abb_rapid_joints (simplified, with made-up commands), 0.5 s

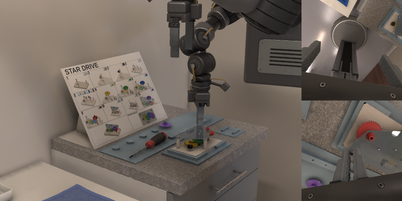R joints 74 51 -111 121 -66 -26 133, 360 -323 71, 0 0 -100, -40 92 0, 7. L joints 119 5 -86 133 -74 25 -137, 315 38 394, 0 0 -100, 0 -100 0, 110. Torso joints 924. Camera -27 1119 593, 35 -89 -29, -93 -37 0
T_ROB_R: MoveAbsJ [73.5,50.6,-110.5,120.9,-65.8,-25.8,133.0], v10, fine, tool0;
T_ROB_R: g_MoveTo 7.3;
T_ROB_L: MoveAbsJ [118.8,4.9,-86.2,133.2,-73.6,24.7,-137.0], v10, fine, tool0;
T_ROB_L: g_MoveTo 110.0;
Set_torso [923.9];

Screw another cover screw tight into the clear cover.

T_ROB_R: MoveAbsJ [72.4,50.7,-108.8,120.8,-66.9,-25.9,150.8], v20, fine, tool0;
T_ROB_R: g_MoveTo 22.3;
